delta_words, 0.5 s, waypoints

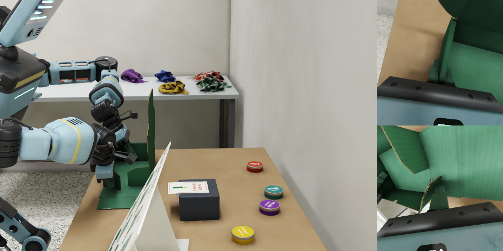R -254 549 1236, 1 88 47, 6 47 -88, 0. L -211 558 1512, 51 86 1, 3 0 -100, 9. Base. Camera 582, 0 28 96, 100 1 0

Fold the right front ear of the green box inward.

R right 2 up 2 away 72 tipleft 2 L right 2 down 10 tipright 1 close 9 B500500500
